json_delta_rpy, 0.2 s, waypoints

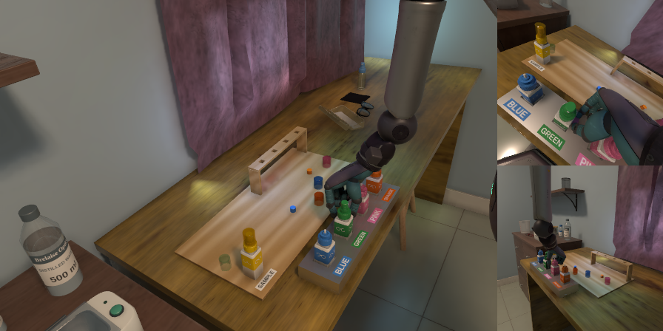R 414 19 53, -19 25 -95, 97 18 -15, 2, tips 15 34 125, 16 58 126, 6 44 71, -10 40 62, -21 39 56. Base. Camera 157 647 635, 54 -65 -54, -81 -59 -9

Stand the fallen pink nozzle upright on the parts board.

{"arm": {"position": {"x": 0.8, "y": 0.2, "z": 2.9}, "grip": 0.00, "thumb": {"thumb_x": 0.8, "thumb_y": 7.4, "thumb_z": -1.9}, "index": {"index_x": 0.9, "index_y": -6.5, "index_z": -1.8}, "middle": {"middle_x": 0.0, "middle_y": 0.0, "middle_z": -2.7}, "ring": {"ring_x": 0.0, "ring_y": 0.1, "ring_z": -1.5}, "little": {"little_x": 0.0, "little_y": 0.0, "little_z": -1.4}}, "base": {"forward": 0.1, "left": -0.1, "turn_left": 0.0}}
